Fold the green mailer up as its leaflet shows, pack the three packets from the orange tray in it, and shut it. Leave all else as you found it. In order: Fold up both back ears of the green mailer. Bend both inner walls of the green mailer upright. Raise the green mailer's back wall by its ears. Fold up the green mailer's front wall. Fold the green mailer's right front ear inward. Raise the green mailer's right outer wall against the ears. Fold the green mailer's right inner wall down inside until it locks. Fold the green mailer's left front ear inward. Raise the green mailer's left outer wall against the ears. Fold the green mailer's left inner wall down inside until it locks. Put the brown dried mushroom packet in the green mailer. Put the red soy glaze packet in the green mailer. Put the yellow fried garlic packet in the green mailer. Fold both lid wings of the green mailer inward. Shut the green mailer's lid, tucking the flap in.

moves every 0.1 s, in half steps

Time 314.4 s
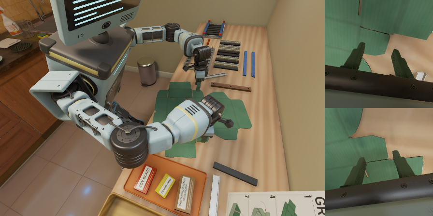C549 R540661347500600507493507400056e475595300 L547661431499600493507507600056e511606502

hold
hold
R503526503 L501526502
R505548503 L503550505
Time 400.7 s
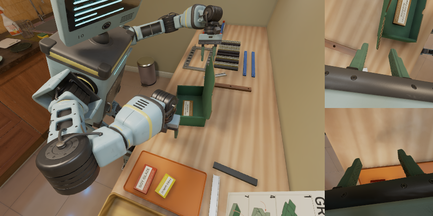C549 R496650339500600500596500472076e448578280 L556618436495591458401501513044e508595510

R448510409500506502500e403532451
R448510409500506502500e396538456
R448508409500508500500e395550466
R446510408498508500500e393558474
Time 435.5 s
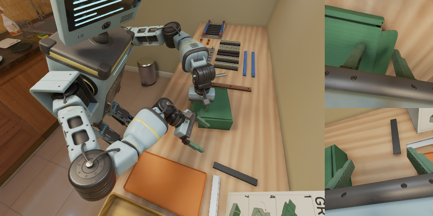C549 R538642332579556474467502406110e455597281 L541651377504600499402504519057e510587448

L500524500
hold
hold
hold
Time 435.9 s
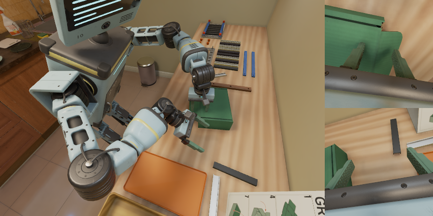C549 R538642332579556474467502406110e455597281 L541651377505600499402505519057e510587448

R515510491510494511460 L489520501
R527518484522488520460 L478516505
R529520482528484521460 L468516506
R528520488526484521460 L461516509
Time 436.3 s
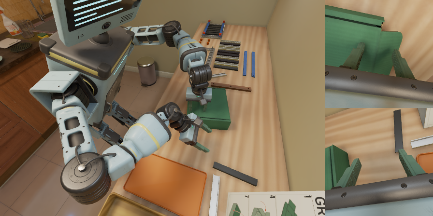C549 R542645330573567487474510404072e451597279 L538651377506600499402506519057e510585450

R528518495526484521460 L456516510
R530516503528484521460 L456516512
R528516511528484521460 L454516509
R526514519526484521472 L457514508e501494511
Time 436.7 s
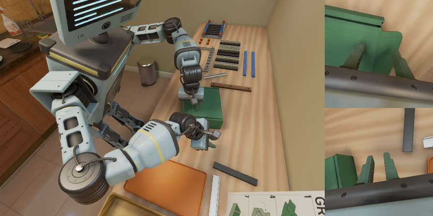C549 R548649330561578509482525405014e452596279 L529651378506600499402506519057e511583454

R525514525526484521500 L474502506501496504500e499488504
R526514529525484523500 L491488504501494504503e498488500
R527514531525484523500 L500476500501494504500e498490500
R525514533526484521500 L502468499501494502505
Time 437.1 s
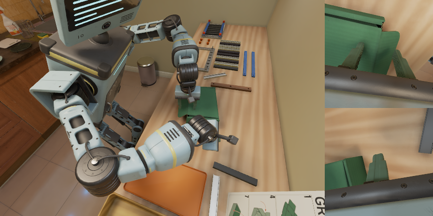C549 R554652336545584531488540409000e459598284 L526649379504600499401504516060e511580454

R523512532526484521500 L504466499501496502500
R523510530526484521500 L507462498
R525512531525484523500 L508464500500500500500
R525512531525484523500 L511466499499500496504
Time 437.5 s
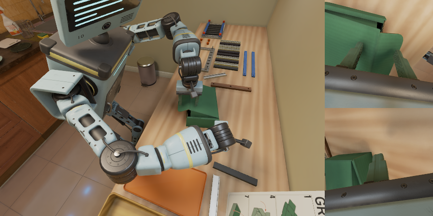C549 R559654343526582551490555417000e470604293 L527641379503600500401503514064e510577454

R523510530526486521500 L513468499498500491500
R520510526524488518500 L513470499499500489500
R514508518516492512500 L513468499499500489500
L513466497499500489500
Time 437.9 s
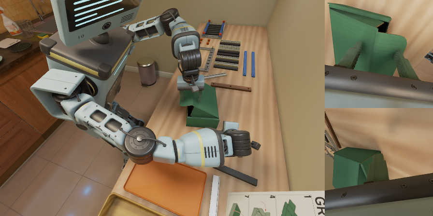C549 R563656349510574566489567426000e480609307 L530634378510599499402510514068e509573454

L509476498498500491500
R499500496500500500500
R500500498 L502500500
hold
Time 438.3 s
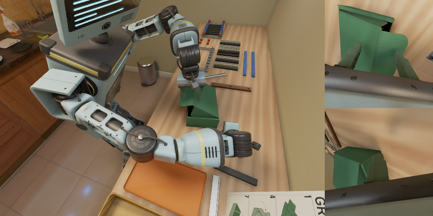C549 R563656348509574566489567427000e480609308 L531630378514599498402514514068e508571455

L500500500
R501504521 L496502499500500498500
R505508548e507498512 L492506500
R508510568 L491510502500500498500
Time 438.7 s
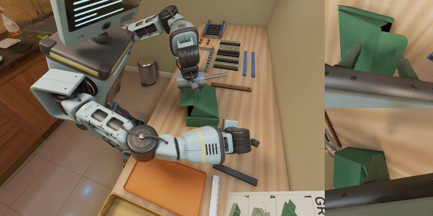C549 R564657353509574566489567427000e481609309 L530631378515599498402515514068e508571455

R509508572 L493512504499500498500
R506508567 L491512502499500498500
R503506556 L491510502501500496500
R499504545 L494506501
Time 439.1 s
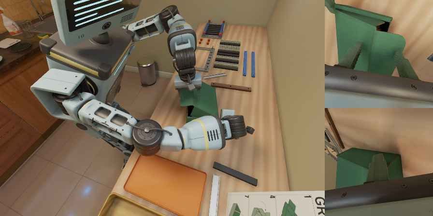C549 R565658368509574566489567426000e484610314 L528633379517599498402517514068e508571456

R497502536 L498502500500500500497
R498500524 L506510499499500496497
R500500510 L513522499497500487493
L521528499497500481500
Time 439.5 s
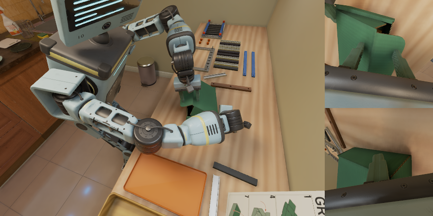C549 R564659373510574566489567426000e484611315 L529636379522598497403522514058e508571456

L528524497496500476487
L528520497497500472500
L526520496497500472500
L515520498496500474500
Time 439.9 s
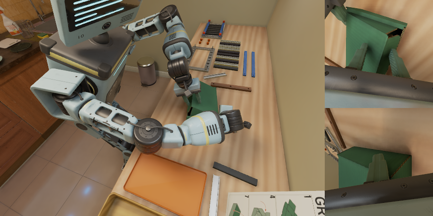C549 R565659373510574566489567426000e484611316 L534640378539592494409539513046e508571455

L502522500496500474500e492486490
L496524501496500474500
L496526501498500477500
L498518500498500485500
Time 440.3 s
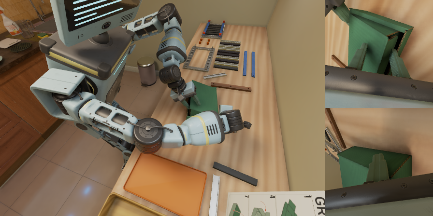C549 R565659373510574566489567427000e484611316 L534645378555583492418555513046e507569453

L500508500
hold
hold
L500500502502498515500
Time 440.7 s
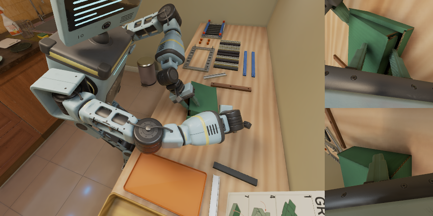C549 R565659373510574566489567427000e484611316 L534646378557582491419558512046e506569452

L497502503505498530505
L495502503505500536500
L493504502505502536505
L492504500505500538500
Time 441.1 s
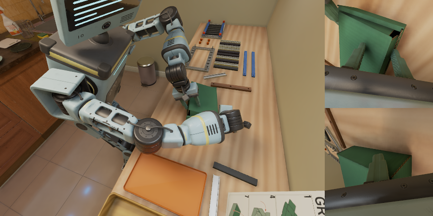C549 R564659373510574566489567427000e484611316 L533646378539592495409539514054e509573455

L488508499505500538503
L488514499504500536500
L489518501504500534500
L494520501504500524500
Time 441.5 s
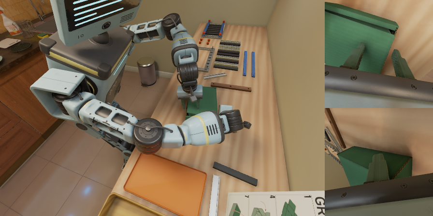C549 R564659373510574566489567427000e484611315 L531649379513599498402513514057e510580454

L498522500503500513500
L500522500
L500518502
L500512502
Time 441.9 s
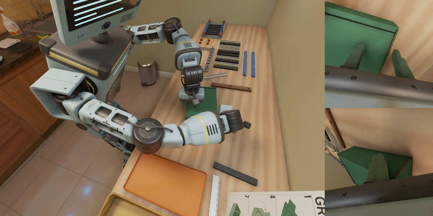C549 R564659373510574566489567427000e484610315 L530652379504600499401504515057e511583453

hold
hold
R500474475 L500482502501500502540
R499448452 L499452504501500502540
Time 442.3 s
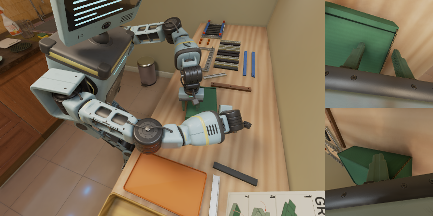C549 R564657371510574566489567426000e484610314 L530652379504600500401504515059e511583453

R498434442e489460470 L498428516500500500540
R491440444498500500540 L494426533500500500536e497452538
R478448447490500500540 L494430556499500498500e498448559
R462460447480500499540 L493434570499500496500e495448577
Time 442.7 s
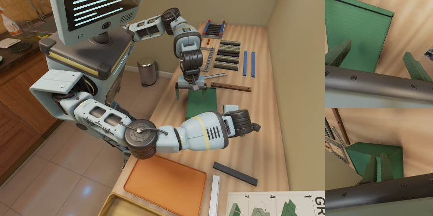C549 R563645360510575565489566426009e480601307 L529638384505600499401505515109e510573461

R445472449471500499540 L489440580499500494500
R434474451467502498540 L488442575
R430480450466502498540 L492464548500500498500
R435482453467500498540 L498488516
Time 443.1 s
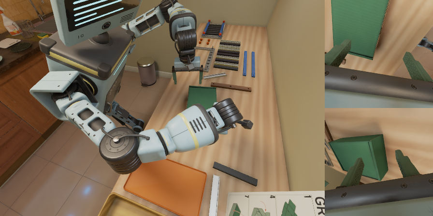C549 R549638348513589544489545412074e470592294 L527625400509600498401509515110e509565477

R460490470480500499536
hold
hold
hold
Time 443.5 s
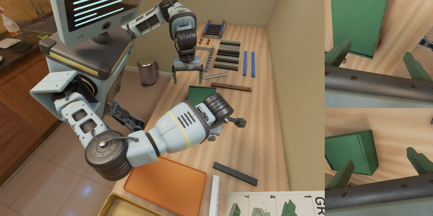C549 R544637344514592536489537408110e466589290 L527625400509600499401509515110e509565477

hold
hold
R500500500
hold
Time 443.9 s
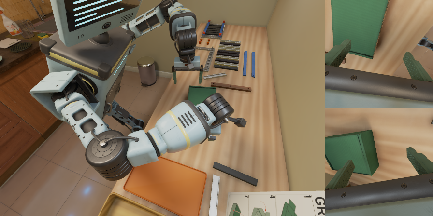C549 R544637344513592536489537408110e466590290 L527625400509600499401509515110e509565477

hold
hold
hold
hold
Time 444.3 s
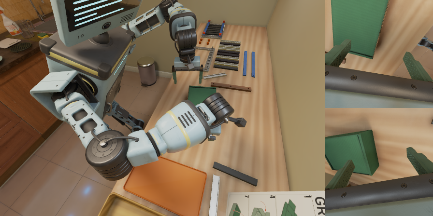C549 R544637344513592536489537408110e466590290 L527625400509600499401509515110e509565477

done
